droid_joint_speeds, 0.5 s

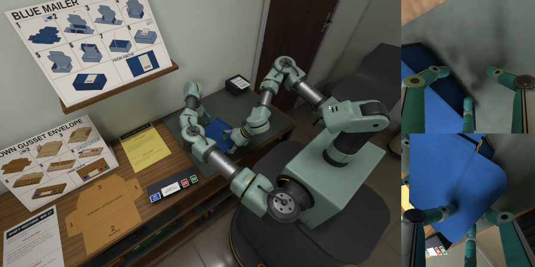R joints 107 9 -104 129 -138 85 97, 393 61 71, 42 24 -88, -90 -3 -44, 30, tips 0 -31 141, 13 9 143, -15 16 144. L joints 94 10 -92 54 -122 114 8, 612 81 60, -4 0 -100, 100 3 -4, 75, tips 0 45 146, 39 -23 146, -39 -23 146. Torso joints 288. Base. Camera 10 487 862, 52 -36 -77, -63 -77 -6

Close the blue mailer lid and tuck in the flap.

[0.12, -0.03, 0.06, 0.15, -0.10, 0.12, 0.13, 0.91, 0.000, 0.003, 0.000, 0.001, 0.001, 0.002, 0.000, 0.001, 0.002, 0.01, 0.03, 0.01, 0.08, -0.01, 0.00, 0.05, 0.48, 0.000, 0.000, 0.000, 0.000, 0.000, 0.000, 0.000, 0.000, 0.000, 0.000, 0.001, 0.000, 0.000]
